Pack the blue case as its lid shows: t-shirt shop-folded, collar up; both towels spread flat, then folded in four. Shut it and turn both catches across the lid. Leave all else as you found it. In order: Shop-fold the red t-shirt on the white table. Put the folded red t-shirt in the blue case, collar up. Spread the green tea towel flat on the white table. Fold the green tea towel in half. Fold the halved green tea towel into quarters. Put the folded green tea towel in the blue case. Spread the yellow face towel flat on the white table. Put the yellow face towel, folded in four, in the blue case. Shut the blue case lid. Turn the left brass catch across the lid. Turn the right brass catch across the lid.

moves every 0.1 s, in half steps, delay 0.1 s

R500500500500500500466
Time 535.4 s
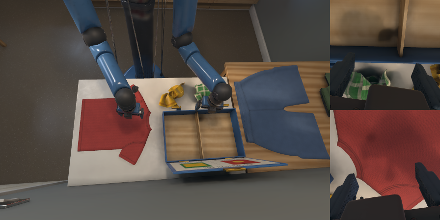C572 R471711312500600500401500510094e434652383 L569711321500600500401500510094e531658391

R496498501500498500500 L500498500
R490498503500492500500 L498494501498500501500
R487496506500488500500 L496490501496500499500
R485496507500488500500 L496490501496500499500
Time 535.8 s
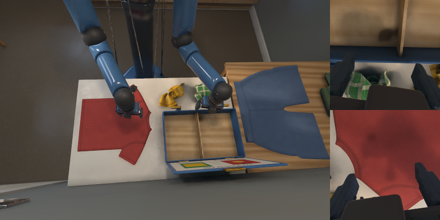C572 R470710312500600500400500506086e433653383 L569710321500600499401500510094e531658391

R481494506500486500500 L496490499494500500500
R479494507500484500500 L496488499494500500500
R477496507500482500500 L496486499494500500500
R475494508500480500500 L496486499494500500500
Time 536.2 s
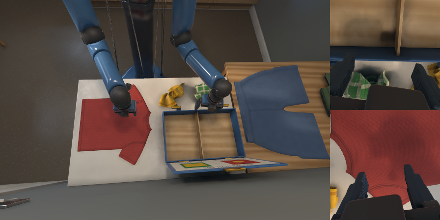C572 R466709314500600500400500495060e431654385 L568708321500600494401501510094e530659393

R473492508500478500500 L494484502491500499500
R471492509500476500500 L494482502491500499500
R470492511500474500500 L494482500492500500500
R468492510500474500500 L494482500492500500500
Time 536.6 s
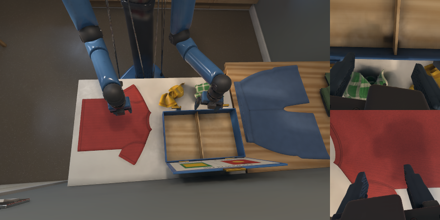C572 R460708316501600500403500477060e428655389 L567704321501599488401502510094e528659396

R468492510501472502500 L494480500489500499500
R466492511501470502500 L494480500489500499500
R464492511500470500500 L494478500489500499500
R464492511500470500500 L494478500489500499500
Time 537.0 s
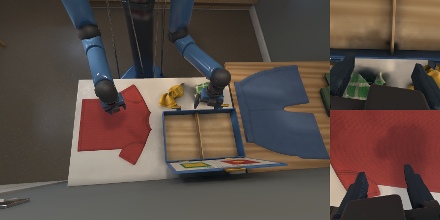C572 R452706318500600500410500457060e425656392 L565700320501598481401503510094e526659399

R462490512500470500500 L492478500489502499500
R462490514500468500500 L492478500489502499500
R462490512500468500500 L493476498489500499500
R460492512501468502500 L493476498489500499500
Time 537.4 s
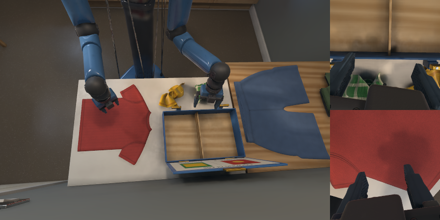C572 R444704321501600500423500436060e422657396 L564695320502596472401505511094e524659403

R460490512501468502500 L492476500487500500500
R462490512500468500500 L492476500487500500500
R462490514500468500500 L492476500489500499500
R462490514500468500500 L492478500489500499500
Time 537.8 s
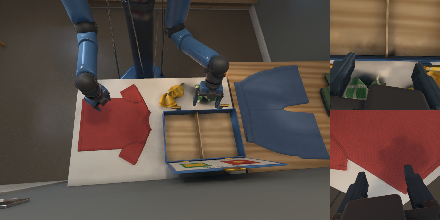C572 R435702323500600500441500419060e420658400 L562689320502593464401506510094e522659406

R464492511500470500500 L494478500489500499500
R466492511500472500500 L494478500489500499500
R466492511501472502500 L493478498489500499500
R466492511501472502500 L493480498489500499500
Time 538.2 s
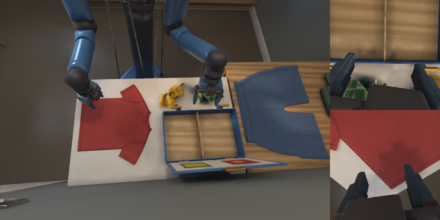C572 R427700326501600500461500408060e419659403 L560684320503590456401508509094e520659410

R468492510500474500500 L494482500492500500500
R469492510500474500500 L494482502492500500500
R471492509500476500500 L494480500491500499500
R473492508500478500500 L496482499491502499500
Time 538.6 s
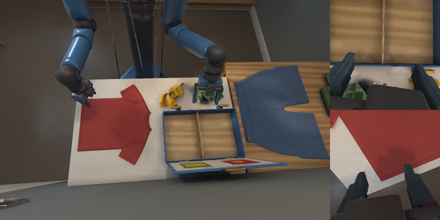C572 R420698328500600500480500402060e418659405 L559680320503587450401508509094e518658412

R475494508498480501500 L496486501494502500500
R477496507501482502500 L498492501496500501500
R480496508501482502500 L497494499
R481494506500484500500
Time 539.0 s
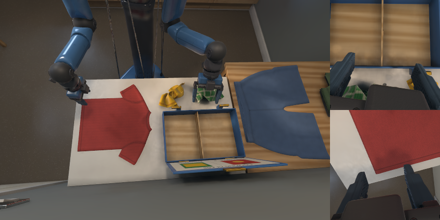C572 R415697330500600500495500400060e417659407 L558678320503585447401509509094e517658414

R487496504500490500500 L500500500
hold
hold
R500500500500500500480 L498500501499500498460
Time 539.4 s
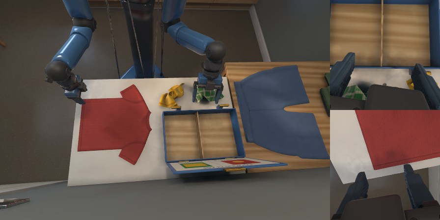C572 R413697331500600500502500400060e417659408 L558678320503585447401509509094e517658414

L491504499503504497460
R498502501 L482508495508508498460
R496504501 L473512494510510497500
R496506501 L469514495511512495466
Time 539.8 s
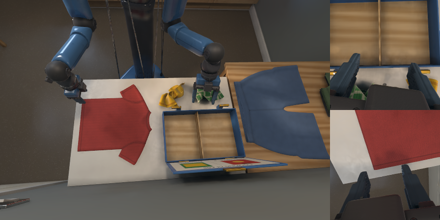C572 R412697331500600500502500400046e417659408 L555679319502586450401510513072e518658414

R494506502 L465516496513514494500
R495504504 L461518497513514496500
R495506504500498500500 L458520499515516495500
R494506502 L455520497517518493500
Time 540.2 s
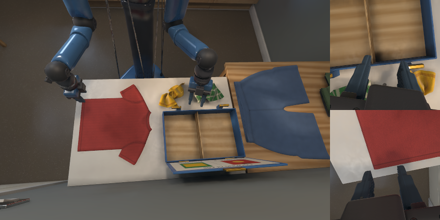C572 R411698331500600500502500400040e417659408 L547683319501591458404513524045e520658413

R494508502 L451522498518520492500
R493508504 L448522502520522492500
R493508504 L446522502517524495500
R493508504 L444522503513526496500
